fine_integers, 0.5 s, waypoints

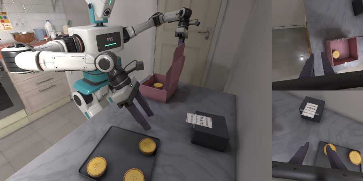R 618 -289 891, 50 22 -84, 38 -92 -1, 65. L 510 278 986, 10 -25 -96, 7 -96 26, 27. Base. Camera 811 -626 1242, -52 70 -50, 81 59 -1
61803,-28895,89052,-28477,-5624,-8429,6467,51049,27754,98605,28748,1140,1388,2651,0,0,0

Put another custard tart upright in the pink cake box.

64275,-34472,87556,-28263,-5863,-8858,6467,51041,27777,98563,28754,1141,1380,2651,1,-5,-2
